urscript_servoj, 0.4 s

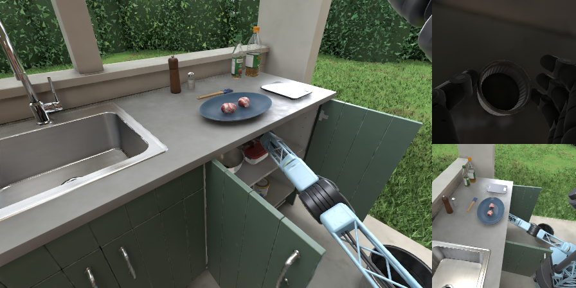R joints -74 77 -38 24 70 33 36, 479 1107 57, 15 83 -54, 98 -4 21, 87, tips 0 -50 175, 30 61 178, 0 61 178, -30 52 178. Torso joints 23. Camera -371 329 764, 55 63 -55, 76 -65 1
servoj([-1.2870, 1.3426, -0.6706, 0.4125, 1.2302, 0.5756, 0.6199])
rq_move(109)
set_thumb([0.000, -0.050, 0.175])
set_index([0.030, 0.061, 0.178])
set_middle([0.000, 0.061, 0.178])
set_ring([-0.030, 0.052, 0.178])
set_torso([0.023])

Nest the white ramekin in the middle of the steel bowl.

servoj([-1.2686, 1.3084, -0.5897, 0.4442, 1.2812, 0.6200, 0.4968])
rq_move(134)
set_thumb([0.000, -0.038, 0.174])
set_ring([-0.030, 0.039, 0.177])
